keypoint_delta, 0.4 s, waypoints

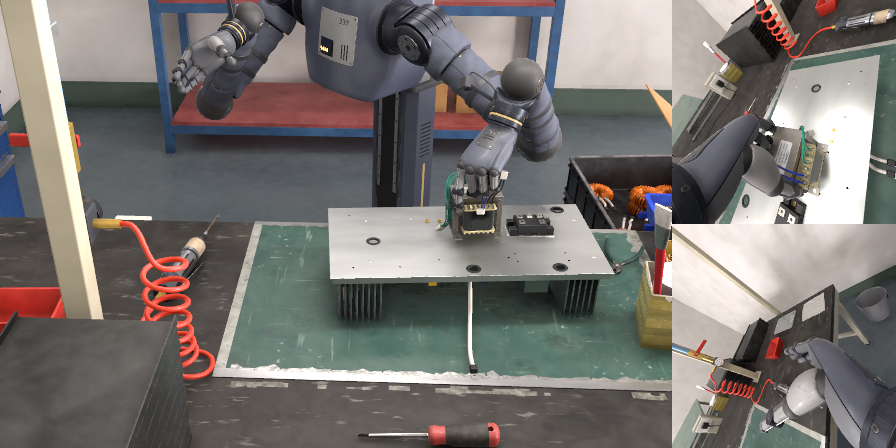R -271 585 1631, 16 17 -97, -96 25 -12, 96, tips 15 -12 123, 21 106 124, 4 106 125, -13 107 122, -28 104 102. L 243 710 1304, 5 100 5, 68 -7 73, 52, tips 14 0 125, 16 -90 126, 6 -45 63, -10 -43 56, -22 -42 51. Camera 887, 0 50 86, 100 1 0

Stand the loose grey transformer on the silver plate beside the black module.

R499500502500499501500499501 L501512502492500489512499511t503461497i502537494m500500500r500500500l501501501
